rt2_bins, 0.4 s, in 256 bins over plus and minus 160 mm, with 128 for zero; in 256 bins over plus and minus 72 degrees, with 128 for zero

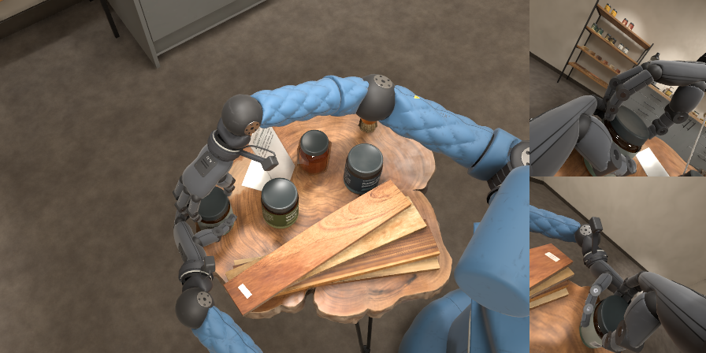R 783 -86 103, 0 -1 -100, 69 73 0, 63, tips 15 8 124, 27 86 125, 6 89 125, -16 82 121. L 786 -89 58, -35 -88 -31, -93 37 0, 68, tips 18 -5 124, 27 -89 125, 6 -90 125, -16 -90 121. Camera 534 350 1076, 14 -46 -88, -98 -20 -5

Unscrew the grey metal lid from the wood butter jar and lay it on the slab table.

0 128 128 130 128 128 168 128 130 128 128 128 128 128 128 128 128 128 128 128 128 128 128 128 128 128 114 128 128 128 128 128 128 128 128 128 128 128 128
